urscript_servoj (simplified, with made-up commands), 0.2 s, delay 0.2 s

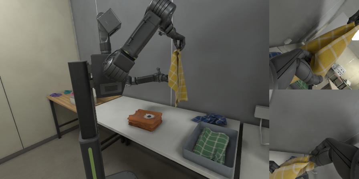R joints 142 16 -114 90 94 -69 74, 552 -10 573, 17 -1 -98, 98 -4 17, 0, tips 13 35 104, 18 43 106, 2 39 105, -11 39 102, -23 40 92. L joints 42 38 -45 94 135 -44 15, 507 28 370, -46 -89 3, -89 46 0, 46, tips 13 -10 104, 18 -68 105, 4 -68 105, -11 -69 102, -23 -70 92. Torso joints 812. Base. Camera -24 -801 547, 28 93 -25, 95 -30 -6
right: servoj([2.4754, 0.2711, -1.9844, 1.5632, 1.6484, -1.2105, 1.2922])
right: rq_move(255)
right: set_thumb([0.013, 0.035, 0.104])
right: set_index([0.018, 0.043, 0.106])
right: set_middle([0.002, 0.039, 0.105])
right: set_ring([-0.011, 0.039, 0.102])
right: set_little([-0.023, 0.040, 0.092])
left: servoj([0.7292, 0.6666, -0.7836, 1.6379, 2.3584, -0.7696, 0.2592])
left: rq_move(110)
left: set_thumb([0.013, -0.010, 0.104])
left: set_index([0.018, -0.068, 0.105])
left: set_middle([0.004, -0.068, 0.105])
left: set_ring([-0.011, -0.069, 0.102])
left: set_little([-0.023, -0.070, 0.092])
set_torso([0.812])
set_base([0.000, 0.000, 0.0000])

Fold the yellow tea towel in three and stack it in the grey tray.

right: servoj([2.4753, 0.2713, -1.9842, 1.5630, 1.6484, -1.2103, 1.2914])
right: set_thumb([0.017, 0.062, 0.088])
right: set_index([0.016, 0.024, 0.096])
right: set_middle([0.005, 0.030, 0.100])
right: set_little([-0.024, 0.040, 0.092])
left: servoj([0.7398, 0.6524, -0.7803, 1.6032, 2.3611, -0.7897, 0.2503])
set_base([0.000, 0.000, 0.0002])
